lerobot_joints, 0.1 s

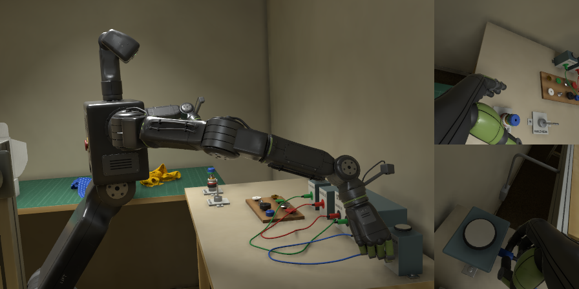R joints 89 57 -117 47 -97 56 -74, 554 -628 35, 34 19 -92, -17 -95 -26, 0, tips 18 36 106, 18 58 108, 7 45 62, -10 43 56, -22 41 51. L joints 56 82 -53 87 127 -70 30, 443 366 193, -24 -83 -51, -88 -3 47, 96, tips 15 12 123, 21 -106 124, 4 -106 125, -13 -107 122, -28 -104 102. Torso joints 434. Base. Camera -111 -1498 471, 30 94 -14, 95 -31 -5
{"right_j1.pos": 89.3, "right_j2.pos": 57.4, "right_j3.pos": -116.6, "right_j4.pos": 46.8, "right_j5.pos": -97.1, "right_j6.pos": 56.4, "right_j7.pos": -73.6, "right_grip.pos": 0, "right_thumb_x.pos": 17.6, "right_thumb_y.pos": 36.3, "right_thumb_z.pos": 105.7, "right_index_x.pos": 18.3, "right_index_y.pos": 57.8, "right_index_z.pos": 107.9, "right_middle_x.pos": 6.5, "right_middle_y.pos": 45.4, "right_middle_z.pos": 62.5, "right_ring_x.pos": -9.9, "right_ring_y.pos": 42.9, "right_ring_z.pos": 56.0, "right_little_x.pos": -21.9, "right_little_y.pos": 41.3, "right_little_z.pos": 51.2, "left_j1.pos": 55.7, "left_j2.pos": 81.8, "left_j3.pos": -52.8, "left_j4.pos": 87.2, "left_j5.pos": 126.6, "left_j6.pos": -69.6, "left_j7.pos": 30.4, "left_grip.pos": 100, "left_thumb_x.pos": 15.0, "left_thumb_y.pos": 12.0, "left_thumb_z.pos": 123.1, "left_index_x.pos": 21.1, "left_index_y.pos": -105.7, "left_index_z.pos": 124.2, "left_middle_x.pos": 4.0, "left_middle_y.pos": -106.2, "left_middle_z.pos": 125.3, "left_ring_x.pos": -12.5, "left_ring_y.pos": -106.9, "left_ring_z.pos": 121.5, "left_little_x.pos": -28.1, "left_little_y.pos": -104.4, "left_little_z.pos": 102.2, "t1.pos": 433.6, "forward.pos": 0.0, "left.pos": 0.0, "turn_left.pos": 0.0}

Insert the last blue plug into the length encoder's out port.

{"right_j1.pos": 90.1, "right_j2.pos": 58.6, "right_j3.pos": -116.9, "right_j4.pos": 49.0, "right_j5.pos": -98.0, "right_j6.pos": 56.6, "right_j7.pos": -72.7, "right_grip.pos": 0, "right_thumb_x.pos": 22.2, "right_thumb_y.pos": 62.4, "right_thumb_z.pos": 85.7, "right_index_x.pos": 25.4, "right_index_y.pos": 31.3, "right_index_z.pos": 86.7, "right_middle_x.pos": 6.6, "right_middle_y.pos": 45.5, "right_middle_z.pos": 62.4, "right_ring_x.pos": -10.0, "right_ring_y.pos": 43.2, "right_ring_z.pos": 56.3, "right_little_x.pos": -21.6, "right_little_y.pos": 41.3, "right_little_z.pos": 51.2, "left_j1.pos": 55.6, "left_j2.pos": 82.0, "left_j3.pos": -52.8, "left_j4.pos": 87.3, "left_j5.pos": 126.7, "left_j6.pos": -69.5, "left_j7.pos": 30.3, "left_grip.pos": 100, "left_thumb_x.pos": 15.0, "left_thumb_y.pos": 12.0, "left_thumb_z.pos": 123.1, "left_index_x.pos": 21.1, "left_index_y.pos": -105.6, "left_index_z.pos": 124.2, "left_middle_x.pos": 4.0, "left_middle_y.pos": -106.2, "left_middle_z.pos": 125.3, "left_ring_x.pos": -12.6, "left_ring_y.pos": -106.9, "left_ring_z.pos": 121.5, "left_little_x.pos": -28.2, "left_little_y.pos": -104.4, "left_little_z.pos": 102.2, "t1.pos": 433.7, "forward.pos": 0.0, "left.pos": 0.0, "turn_left.pos": 0.0}
